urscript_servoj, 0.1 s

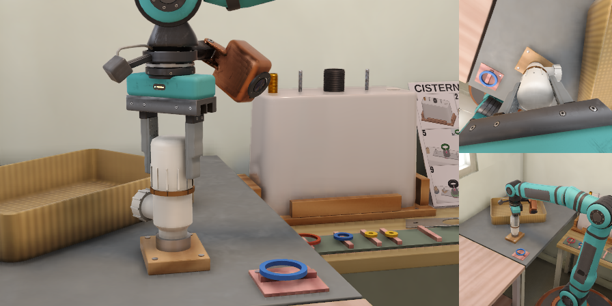R joints 9 -10 113 0 77 124, 540 -78 128, 0 0 -100, 73 -69 0, 56. Camera 662 829 326, -21 -96 -19, -98 21 0
servoj([0.1608, -0.1757, 1.9801, 0.0010, 1.3356, 2.1693])
rq_move(126)

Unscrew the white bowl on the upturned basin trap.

servoj([0.1608, -0.1755, 1.9790, 0.0013, 1.3378, 1.6860])
rq_move(151)
